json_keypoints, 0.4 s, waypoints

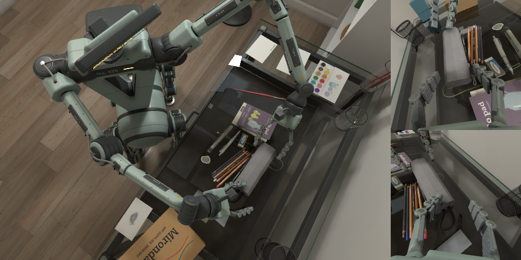R 631 350 73, 0 77 -64, 100 0 -1, 70. L 483 486 54, 59 -50 -63, -73 -66 -18, 84. Camera 629 184 907, -30 6 -95, 21 98 0
{"right": {"points": [631.4, 257.6, 149.5, 586.0, 350.0, 73.3, 675.8, 350.1, 72.8]}, "left": {"points": [411.9, 545.9, 129.9, 445.1, 452.4, 44.7, 521.4, 520.5, 63.1]}}

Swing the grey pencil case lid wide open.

{"right": {"points": [632.0, 257.6, 146.6, 587.7, 349.5, 69.3, 677.3, 349.2, 69.4]}, "left": {"points": [413.1, 546.7, 129.6, 453.4, 459.8, 46.5, 513.7, 513.5, 59.9]}}
